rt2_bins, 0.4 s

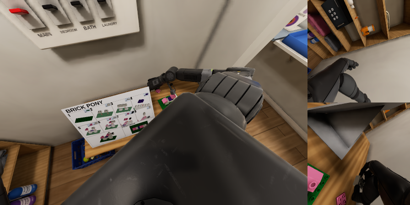R 364 -348 800, 31 -14 -94, 45 89 1, 16, tips 18 25 107, 17 67 108, 7 45 62, -10 42 56, -22 41 51. L 534 356 1128, 97 -21 13, -25 -88 40, 96, tips 15 12 123, 21 -106 124, 4 -106 125, -13 -107 122, -28 -104 102. Base. Head -44 62. Camera 38 -46 1437, 33 -33 -88, -69 -72 0

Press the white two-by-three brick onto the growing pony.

0 101 95 151 128 135 27 253 128 128 128 128 128 128 128 128 128 128 128 128 128 128 128 128 128 128 128 128 128 0 128 128 128 128 128 128 128 128 128 128 128 128 128 128 128 128 128 128 128 128
